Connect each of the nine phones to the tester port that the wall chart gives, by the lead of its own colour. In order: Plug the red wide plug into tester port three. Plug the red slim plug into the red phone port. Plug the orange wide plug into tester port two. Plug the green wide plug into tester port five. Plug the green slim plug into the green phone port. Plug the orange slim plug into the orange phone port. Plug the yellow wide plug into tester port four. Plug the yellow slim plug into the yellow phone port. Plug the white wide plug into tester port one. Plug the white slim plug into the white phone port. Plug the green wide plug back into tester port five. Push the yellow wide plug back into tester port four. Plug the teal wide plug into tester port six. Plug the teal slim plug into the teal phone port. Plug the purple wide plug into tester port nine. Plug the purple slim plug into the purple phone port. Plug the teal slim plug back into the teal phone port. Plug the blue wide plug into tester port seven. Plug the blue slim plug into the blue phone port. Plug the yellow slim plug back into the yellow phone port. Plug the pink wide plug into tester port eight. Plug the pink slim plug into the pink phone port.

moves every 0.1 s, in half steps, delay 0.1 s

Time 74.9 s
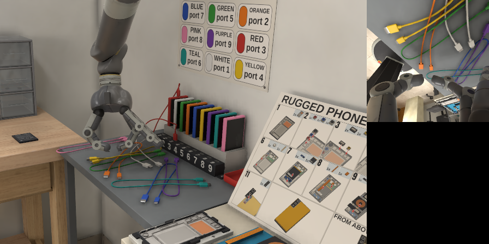C516 R458602516510593464599491505015t500479658i530625657m500518660r470623659e470479464

R498526496
R498510499
hold
hold
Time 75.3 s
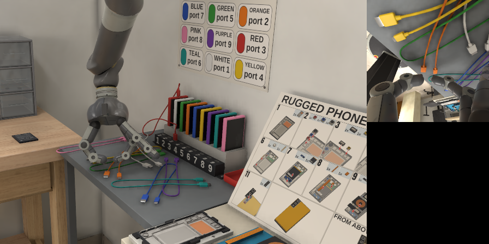C516 R457608514511591460599491508015t500479658i530625657m500518660r470623659e470483468

R499502502502492501500m500501500
R496504502502484501500
R493506499504478501500
R492508501504472501500e507508485
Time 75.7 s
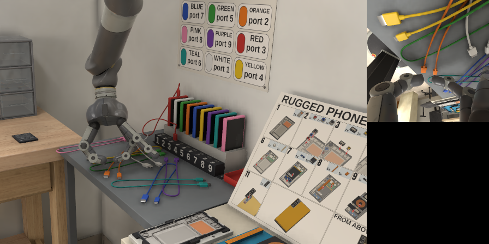C516 R456609514513591461599492514016t500479658i530625657m500519660r470623659e470483467

R493508499504470501500e507512485
R494508500504472501500e506508487
R496506502503478500500
R497504500503486500500
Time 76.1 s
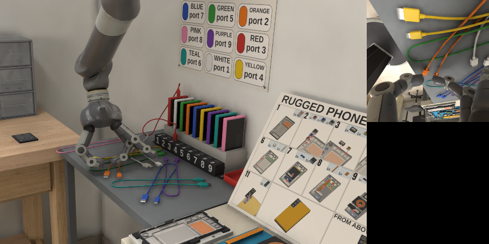C516 R455611514520593468593492535016t500479658i530625657m500519660r470623659e471485465

R497510500503492500500
R498516499
R498520499
R499518502
